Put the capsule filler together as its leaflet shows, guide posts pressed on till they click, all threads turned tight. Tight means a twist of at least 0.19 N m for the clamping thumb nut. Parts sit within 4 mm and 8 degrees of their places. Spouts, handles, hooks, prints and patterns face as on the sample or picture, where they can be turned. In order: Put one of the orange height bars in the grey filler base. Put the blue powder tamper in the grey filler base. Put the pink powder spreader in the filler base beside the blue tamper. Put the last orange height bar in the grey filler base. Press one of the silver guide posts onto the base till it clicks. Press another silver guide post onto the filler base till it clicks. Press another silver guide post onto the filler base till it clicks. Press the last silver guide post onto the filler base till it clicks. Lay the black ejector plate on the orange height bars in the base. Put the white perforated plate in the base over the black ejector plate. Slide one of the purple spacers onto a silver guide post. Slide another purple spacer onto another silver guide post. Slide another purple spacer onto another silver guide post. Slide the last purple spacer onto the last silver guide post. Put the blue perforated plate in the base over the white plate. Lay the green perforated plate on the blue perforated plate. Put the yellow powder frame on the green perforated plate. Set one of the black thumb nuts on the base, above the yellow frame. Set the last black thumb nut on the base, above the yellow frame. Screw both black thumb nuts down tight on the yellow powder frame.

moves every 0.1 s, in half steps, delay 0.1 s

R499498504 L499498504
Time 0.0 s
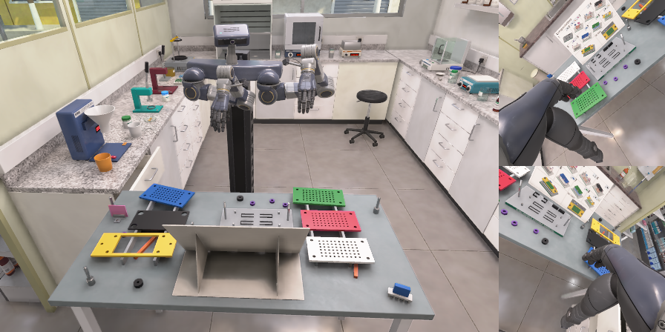C532 R470646580500600500481500402096t515488623i521606624m504606625r487607622l472604602e494645659 L558624579500600500519500598096t515512623i521394624m504394625r487393622l472396602e599625649

R499496504 L499494504
R499486502e500486500 L497484503e500488500
R497472501e500472500 L497472503e500474500
R497458503e501462498 L497460503e500462500
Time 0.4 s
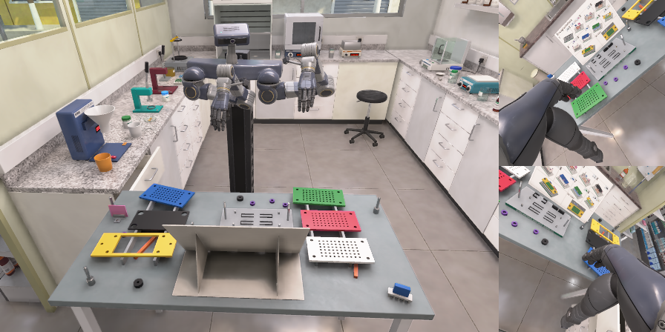C532 R470642580500600500481500402096t515488623i521606624m504606625r487607622l472604602e494641659 L558620579500600500519500598096t515512623i521394624m504394625r487393622l472396602e599621649

R497452503e500458496 L499452504e499458497
R499454504e499458497 L499452502e500458496
R499458504e500460500 L497458501e501460498
R499458504e500458500 L499458504e500460500
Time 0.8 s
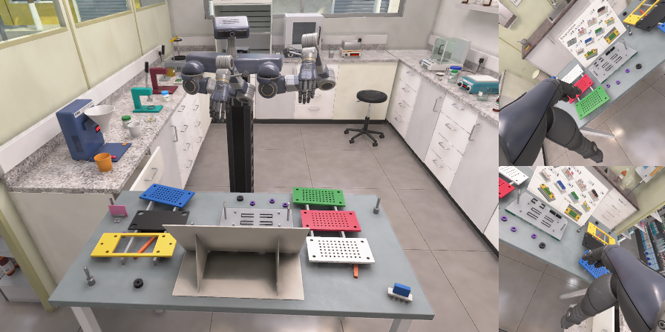C532 R470632580500600500481500402096t515488623i521606624m504606625r487607622l472604602e494632658 L558611578500600500519500598096t515512623i521394624m504394625r487393622l472396602e599612648

R497460501e500460500 L499460504e500462500
R497458503e500460500 L499456504e500460500
R497458503e500460500 L497456503e500460500
R499460504e500462500 L497460503e500462500
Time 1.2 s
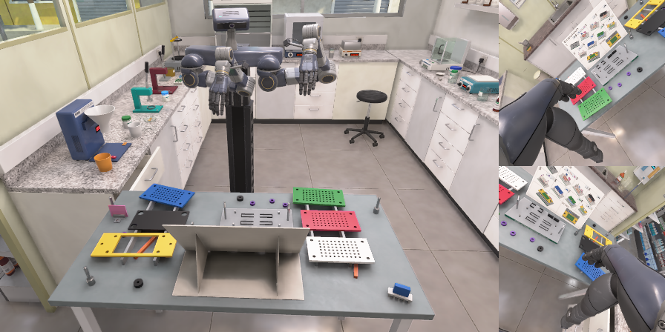C532 R470623580500600500481500402096t515488623i521606624m504606625r487607622l472604602e494623658 L558601579500600500519500598096t515512623i521394624m504394625r487393622l472396602e598603648

R499460502e500462500 L497460503e500464500
R499464502e500464500 L499462504e500466500
R497466503e500468500 L499466504e500468500
R497466503e500468500 L499466504e502470501
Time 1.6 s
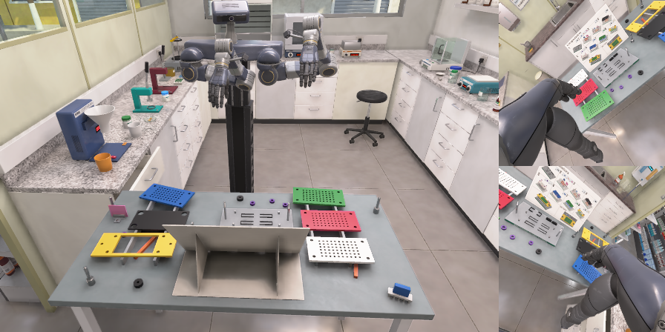C532 R470615580500600500481500402096t515488623i521606624m504606625r487607622l472604602e494615658 L558593579500600500519500598096t515512623i521394624m504394625r487393622l472396602e598595648

R497470503e499468502 L499470504e501470503
R499480504e500478504 L497478503e503478503
R499492504
hold
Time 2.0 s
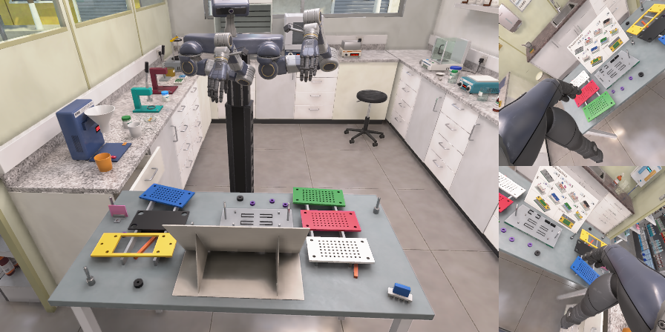C532 R470611580500600500481500402096t515488623i521606624m504606625r487607622l472604602e494610659 L558589579500600500519500598096t515512623i521394624m504394625r487393622l472396602e599590649

hold
hold
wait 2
L499498504r500504501
Li501500500m501500500r500524499l501512505
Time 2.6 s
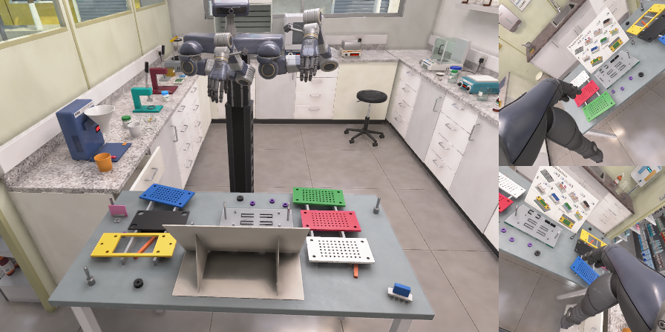C532 R470611580500600500481500402096t515488623i521606624m504606625r487607622l472604602e494610659 L558589579500600500519500598096t515512623i521394624m504394625r487393622l472396602e599590649

Li502500500m502500500r501558481l504543504
Lr502560455l507563481
Li502500500r503539449l506551456
Ll503524456
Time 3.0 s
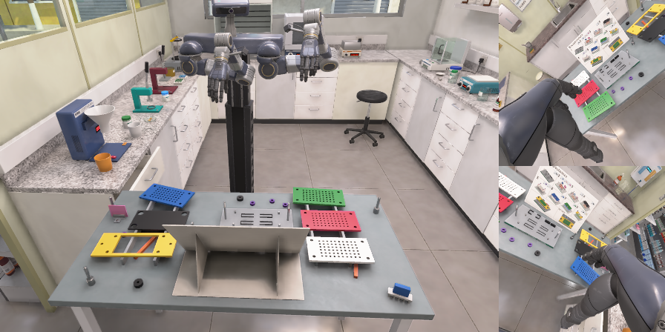C532 R470611580500600500481500402096t515488623i521606624m504606625r487607622l472604602e494610659 L558589579500600500519500598096t515512623i523394624m506394625r489456592l477451597e599590649

Ll500502475
Lr500500498l500499494
Lr500500497l500499497
Rr500497501
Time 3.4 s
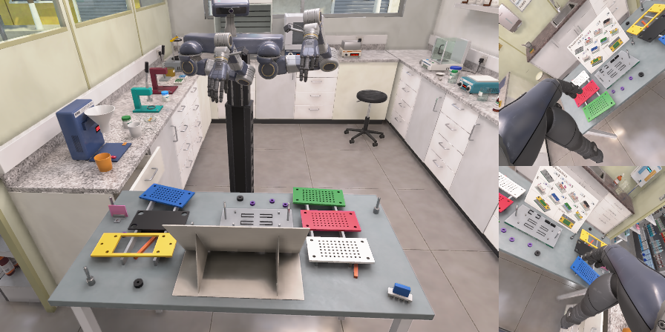C532 R470611580500600500481500402096t515488623i521606624m504606625r487607622l472604602e494610659 L558589579500600500519500598096t515512623i524395624m506394625r490460569l478461562e599590649

Ri501500500m501500500r500476499l501488505 Ll501500498
Ri502500500m502500500r501442481l505457504 Lr500500499
Rr502439455l507437481
Ri502500500r502461450l505449456
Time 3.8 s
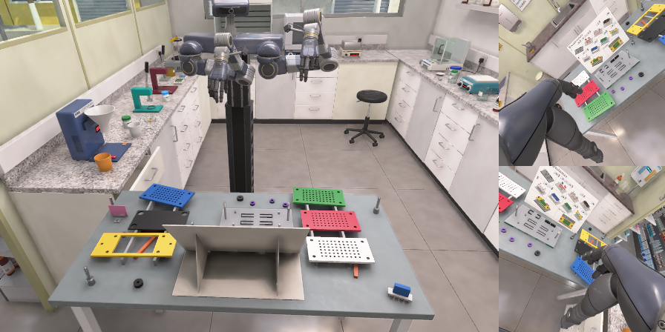C532 R470611580500600500481500402096t515488623i523605624m506606625r488551604l476562606e494610659 L558589579500600500519500598096t515512623i524395624m506394625r490460567l479461560e599590649

Rl503476457
Rr501499488
Rl500501491
Rr501500498
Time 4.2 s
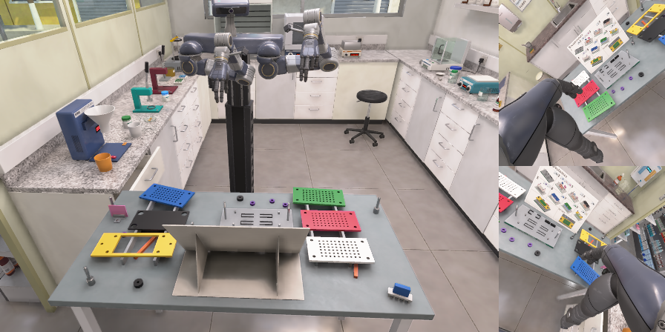C532 R470611580500600500481500402096t515488623i524605624m506606625r490540570l479538562e494610659 L558589579500600500519500598096t515512623i524395624m506394625r490460567l479461560e599590649

R497496501498500499500r500500498l500501497
R493494495496500500500r500501496
R489488490494500500500e495506485
R485484484489498500500r500500498e492512480
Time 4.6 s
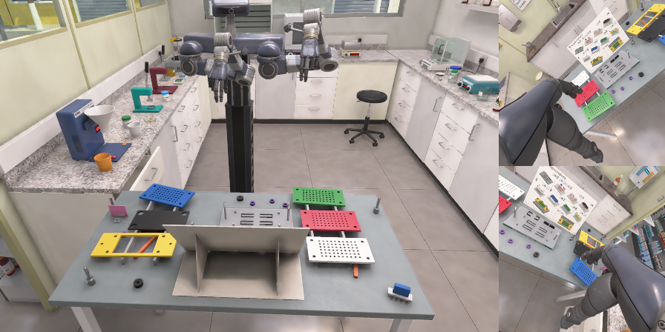C532 R469610578500600498481498402096t515488623i524605624m506606625r490540567l478539560e494610657 L558589579500600500519500598096t515512623i524395624m506394625r490460567l479461560e599590649

R480478478485498501500e490518475
R477474475482498502500e486518467
R475468469480498503500e482520461
R474464467476496506500e480522461
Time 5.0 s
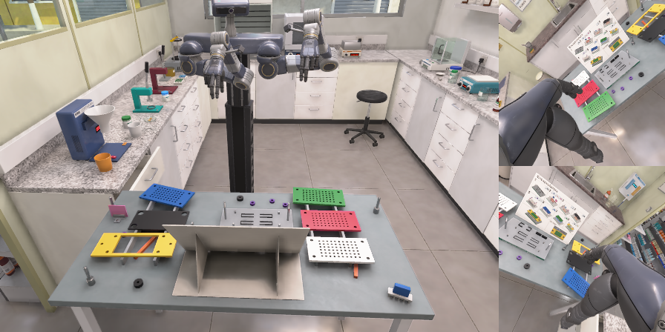C532 R465604571498599485483485403096t515488623i524605624m506606625r490540566l478539559e491614651 L558589579500600500519500598096t515512623i524395624m506394625r490460567l479461560e599590649

R470458466474494507500e474524454
R468454465473494509500e466530447
R466452464470494512500e459532444
R468450465469492516500e455534447
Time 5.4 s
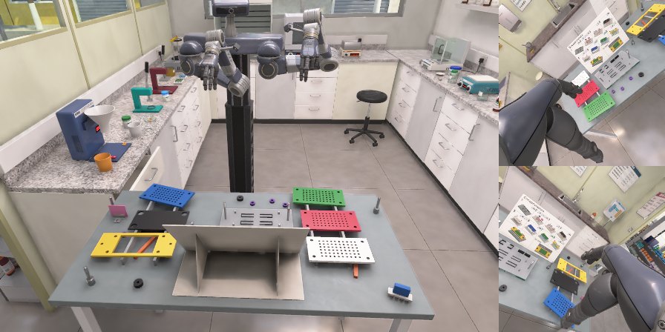C532 R458594562492593465489464407096t515488623i524605624m506606625r490540566l478539559e484620639 L558589579500600500519500598096t515512623i524395624m506394625r490460567l479461560e599590649

R471448468469488521500e448534445
R475450469468486522500e441536446
R480454473469484525500e434538448
R486460476470482529500e426540452
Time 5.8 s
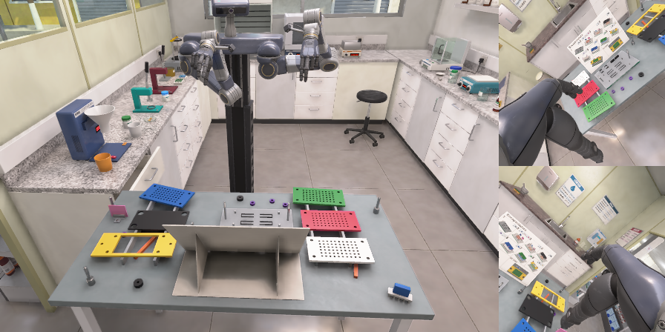C532 R453583553481580443506443418096t515488623i524605624m506606625r490540566l478539559e471628627 L558589579500600500519500598096t515512623i524395624m506394625r490460567l479461560e599590649

R491470478473480533500e418542455
R499482480477478534500e412542461
R506494483480476537500e407538468
R511506487484474537500e405538476
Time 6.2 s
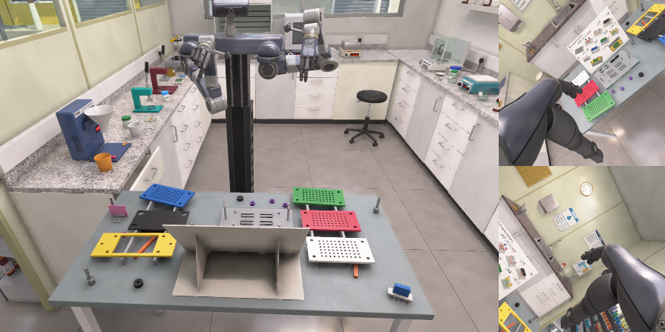C532 R453578548473562426536435433096t515488623i524605624m506606625r490540566l478539559e452637619 L558589579500600500519500598096t515512623i524395624m506394625r490460567l479461560e599590649

R510514489489474536500e402530481
R506516489492474533500e400518482
R500518489495476532500e399508484
R491522488499478532500e399500486
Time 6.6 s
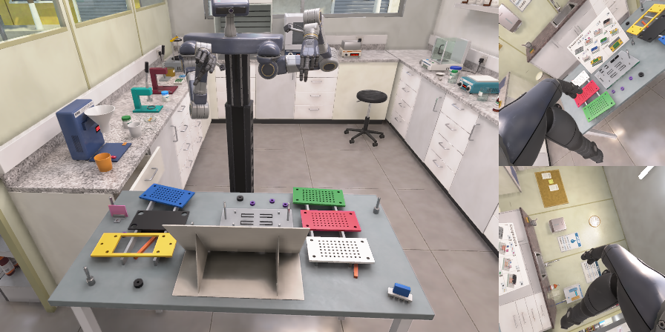C532 R455581544473549417564445446096t515488623i524605624m506606625r490540566l478539559e430641615 L558589579500600500519500598096t515512623i524395624m506394625r490460567l479461560e599590649

R484530490503480531500e396492492
R477540492506480530500e397488501
R468550495510482529500e394488510
R456558497515486529500e394484516
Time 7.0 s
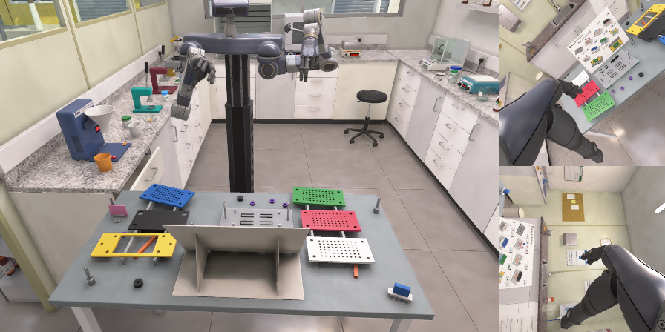C532 R450590542473546416582465455096t515488623i524605624m506606625r490540566l478539559e407639615 L558589579500600500519500598096t515512623i524395624m506394625r490460567l479461560e599590649

R448566498518488526500e397482526
R439576503523488523500e398482535
R431584509527490520500e403482543
R424590517530492517500e409482550
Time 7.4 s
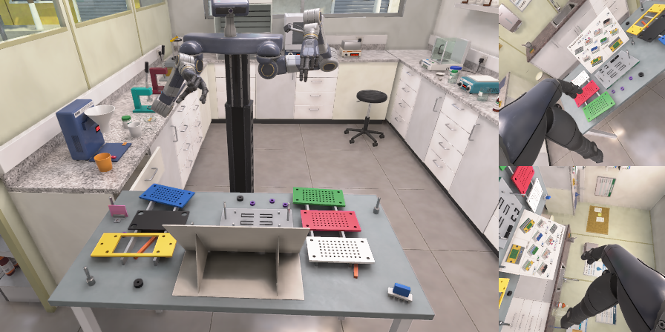C532 R437607542470554421590488458096t515488623i524605624m506606625r490540566l478539559e385635622 L558589579500600500519500598096t515512623i524395624m506394625r490460567l479461560e599590649

R421594524531494514500e415482558
R417594534533496510500e421480565
R416592542534496506500e430480570
R416592550535498502500e437480573
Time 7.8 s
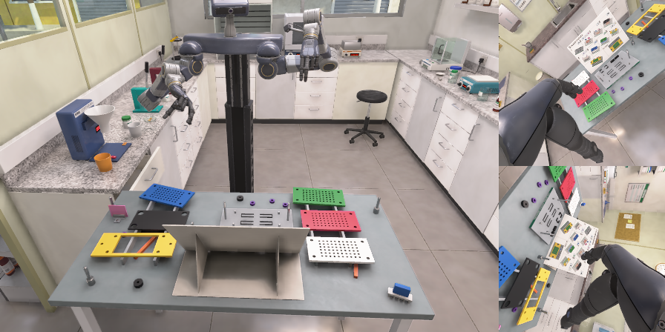C532 R420629549468569435592506461096t515488623i524605624m506606625r490540566l478539559e367632636 L558589579500600500519500598096t515512623i524395624m506394625r490460567l479461560e599590649

R418588560537502499500e443480575
R423584565536504496500e451482576
R428578569533504491500e459482577
R433572573532506488500e465480577
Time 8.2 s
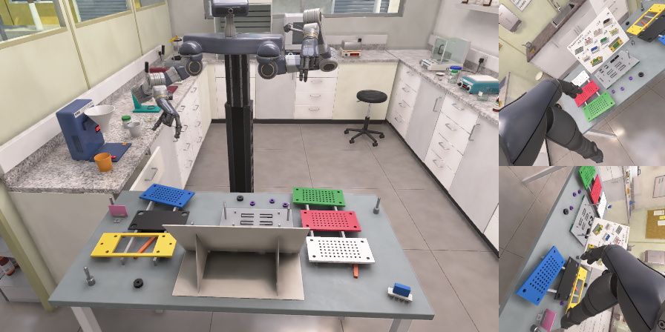C532 R402649563469584456592513462096t515488623i524605624m506606625r490540566l478539559e356628654 L558589579500600500519500598096t515512623i524395624m506394625r490460567l479461560e599590649

R440564576528508487500e476484572
R449558575527508484500e480486572
R455552575525510484500e484482567
R461544571523510483500e490486562
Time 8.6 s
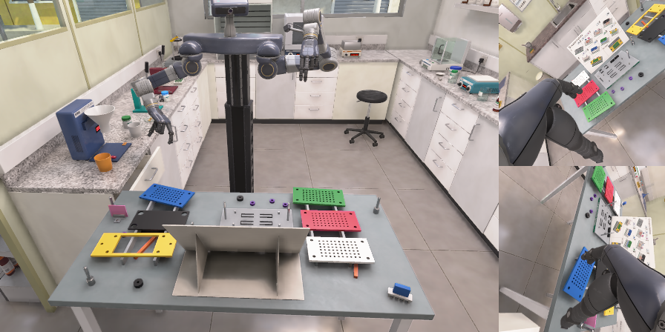C532 R391662580477594476590511459096t515488623i524605624m506606625r490540566l478539559e351625671 L557589579500600500519500598096t515512623i524395624m506394625r490460567l479461560e599590649

R469538567521510482500e494488557
R475534563519512483500e496490556
R479528558514512484500e499488549
R483522553512510485500e501488545
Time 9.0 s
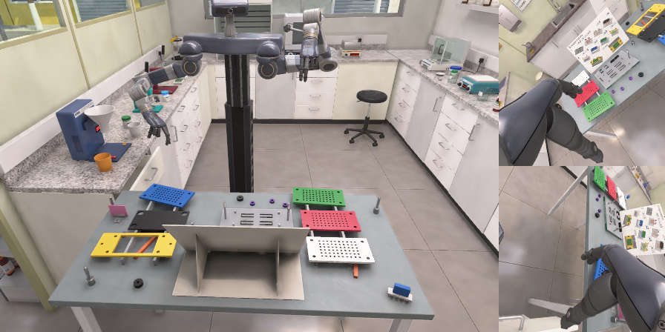C532 R385670594489599491588506452096t515488623i524605624m506606625r490540566l478539559e350622683 L557589579500600500519500598096t515512623i524395624m506394625r490460567l479461560e599590649

R485518546511508487500e501492537
R490514539510508489500e503496533
R492512533508508490500e504494525
R495508526505506493500e503494520
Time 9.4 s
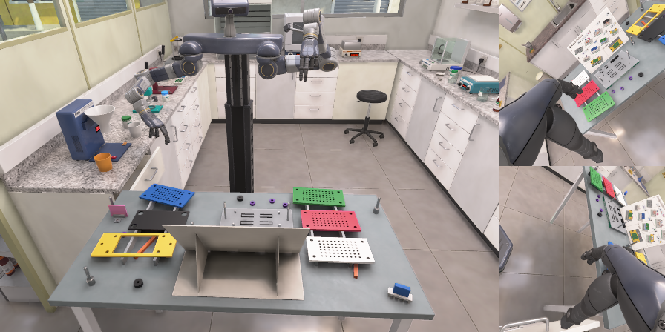C532 R383674603497600498585501447096t515488623i524605624m506606625r490540566l478539559e351621691 L557589579500600500519500598096t515512623i524395624m506394625r490460567l479461560e599590649

R496506518504504495500e501496513
R498502512e500498504
Re500500504
hold
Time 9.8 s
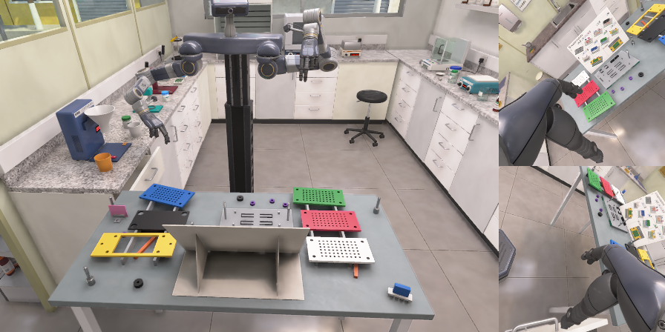C532 R382675606499600500584501446096t515488623i524605624m506606625r490540566l478539559e351621693 L557589579500600500519500598096t515512623i524395624m506394625r490460567l479461560e599590649

hold
R501500503
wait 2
R500500504
hold
R501498503
hold
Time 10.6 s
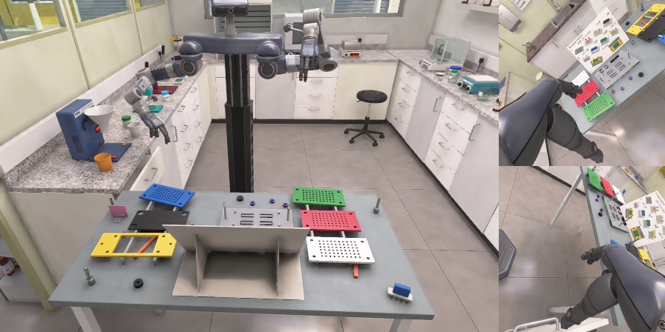C532 R382675606499600500584501446096t515488623i524605624m506606625r490540566l478539559e351621694 L557589579500600500519500598096t515512623i524395624m506394625r490460567l479461560e599590649

hold
L490518503500504500500t500498501i500501501m500502500
L482540502500506500500t500496501i500504501m500504500
L473558503500510500500t500496501i500505501m500502500r500500499l500500499
L469568503500512500500t500486504i500510502m500508501r500500497l500500498e503546503
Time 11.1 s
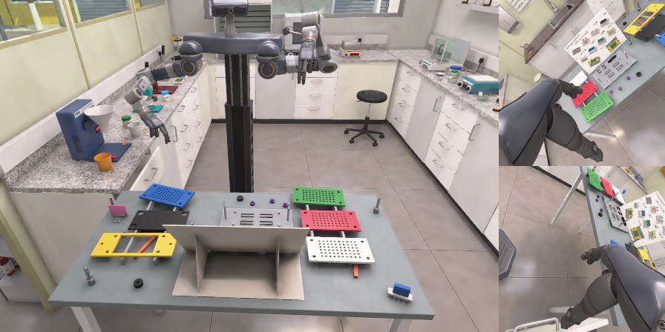C532 R382675606499600500584501446096t515488623i524605624m506606625r490540566l478539559e351621693 L555595579500600500522500598096t515509624i524399626m506396625r490460567l479461560e599596648

L466572505498512499500t500497500i500500499m500504500r500499500l500499500
L464570504500512500500t500496500i500496498m500505500
L463570503500512500500m500503500r500500501l500500501
L464572504499512502500t500497500i500499498m500504500e495550502
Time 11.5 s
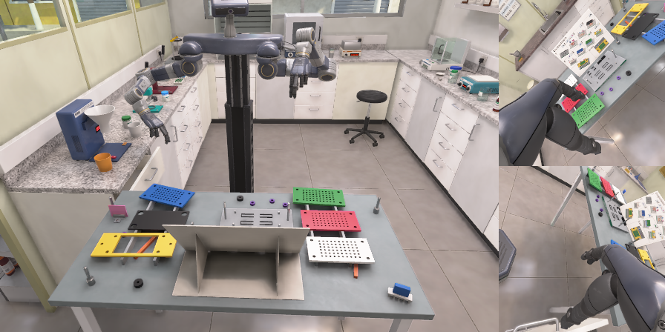C532 R383675606499600500584501446096t515488623i524605624m506606625r490540566l478539559e351621693 L547611579500600501531499595084t515503625i523406628m506402625r490459566l479461560e599607648

L464572504499512502500t500498500i500499499m500501500e493548506
L466570505500512500500t500488501i500499500m500505500r500500498l500500498
L464572504498512499500t500499500i501497499m500503500r499500500l501500500
L464572504498512499500t500498500i500506499m500505500l500500501
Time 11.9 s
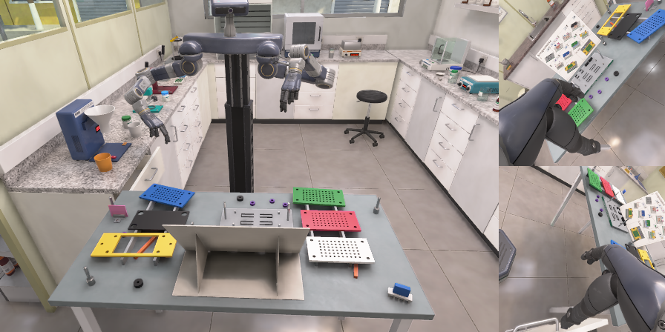C532 R383675606499600500584501446096t515488623i524605624m506606625r490540566l478539559e351621693 L539627579500600501540500592077t515496625i523403627m506406626r490460565l479461559e597618649

L464570504500512500500t500500499i500506499m501505500r500500501l500500501
L464570504500512500500t500499499e487544506
L464572504500512500500t500498500i500505499m500505500e486542508
L466572505500512500500t500496500i500509500m500505500e483544506
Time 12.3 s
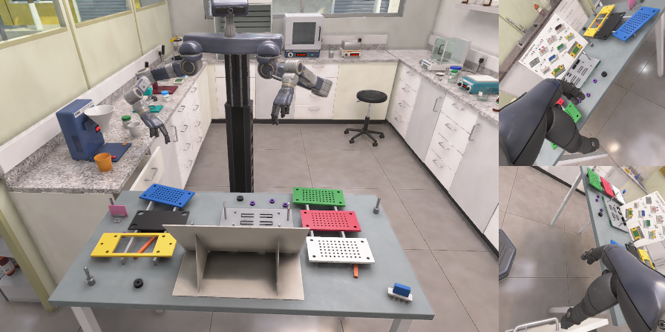C532 R382675606499600500584501446096t515488623i524605624m506606625r490540566l478539559e351621693 L531643579500600500548500588071t515496624i523409626m507412626r490460566l479461560e594629650

L467570503499512502500t500495500i500508500m500505500e480546508
L465570502497512501500t500492500i500503500m500505500e479542509
L465570502498512499500t500496500i500503500m500505500
L466568505500512500500t500496500i500504500m500505500
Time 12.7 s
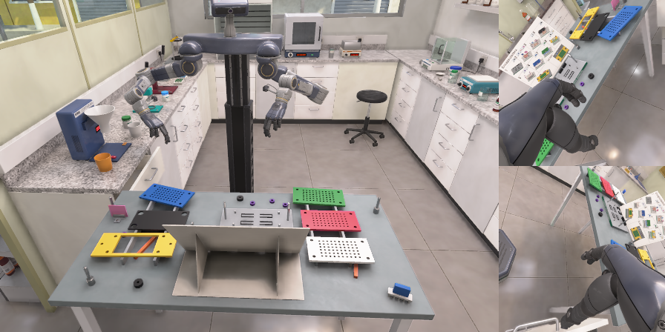C532 R382675606499600500584501446096t515488623i524605624m506606625r490540566l478539559e351621694 L523659579500600500556500583057t515490625i523417626m506418626r490460566l479461560e590638651

L473558505500510500500t500497500
L480544503500506500500t500496500i500504500
L489522502i500503499m500503499
L497506501t500490499i500506499m500506499r500499498l500500498
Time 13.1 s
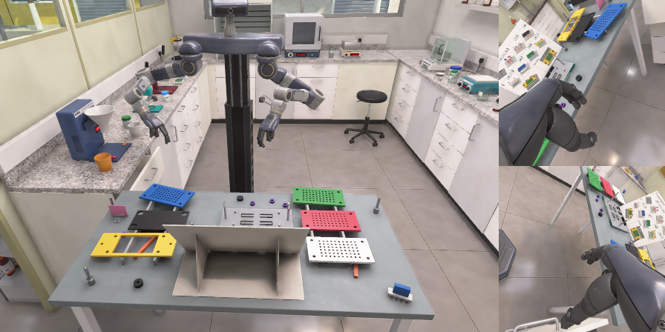C532 R382675606499600500584501446096t515488623i524605624m506606625r490540566l478539559e351621694 L517671580500600501562499579049t515486625i523422626m506422626r490460566l479461560e586643652

Lt500499500i501500500m500500499r500499500l501500500
Lm500498500
Li500497500r500500501l500500501
hold
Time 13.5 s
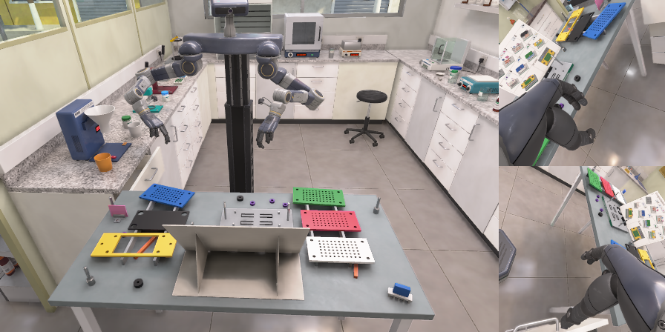C532 R382675606499600500584501446096t515488623i524605624m506606625r490540566l478539559e351621694 L517671580500600500561500579046t515483625i524423626m506423625r490459566l479461559e586643652

L501498503
L503498503
L503498503
hold
hold
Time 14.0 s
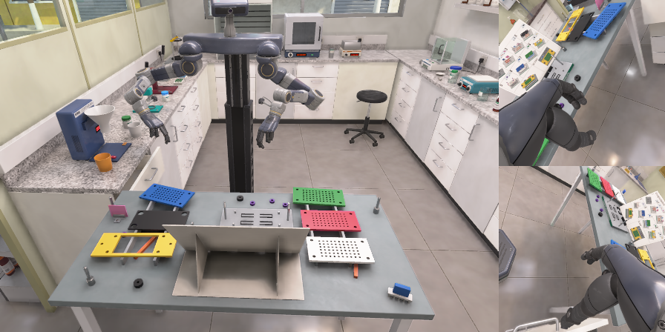C532 R382675606499600500584501446096t515488623i524605624m506606625r490540566l478539559e351621694 L518671580500600500561500579047t515484625i524422625m506422625r490459566l478461560e586643652

B502501500
B507503501
B514506503
B521509505
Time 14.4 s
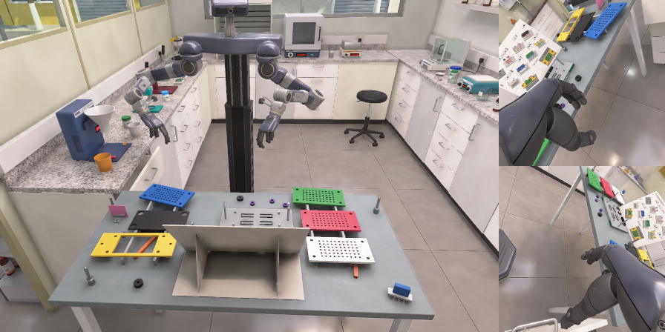C532 R383675603500600500584500446096t515488623i524605624m506606625r490540566l478539559e352621690 L518671578500600500561500579047t515484625i524422625m506422625r490459566l478461560e587643650

B528512506
B535515506
B541518507
B545520509
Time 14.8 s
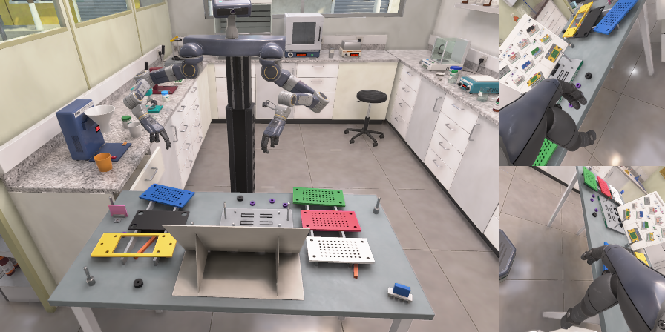C532 R388675585500600500585500448096t515488623i524605624m506606625r490540566l478539559e355621672 L524671562500600500560500580047t515484625i524422625m506422625r490459566l478461560e591643636

B550522510
B554524511
B557526511
B559526512
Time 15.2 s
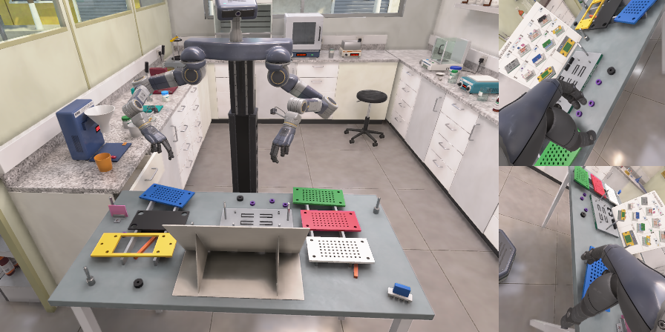C532 R398675557500600500587500450096t515488623i524605624m506606625r490540566l478539559e362621643 L534671539500600500557500582047t515484625i524422625m506422625r490459566l478461560e599643615

B561527512
B561527512
B560527512
B559526512
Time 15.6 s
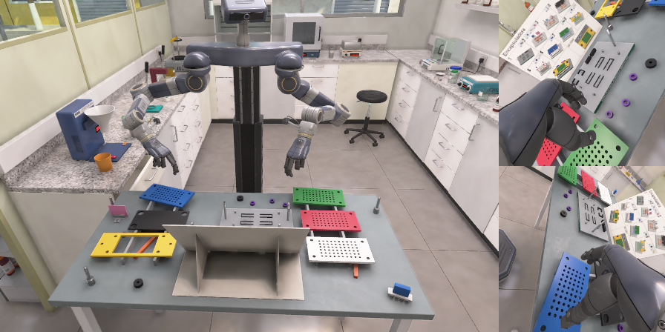C532 R410675525499600500589501454096t515488623i524605624m506606625r490540566l478539559e370621610 L547671512500600501554500584047t515484625i524422625m506422625r490459566l478461560e608643591

B558525511
B555524510
B551523510
B546521509
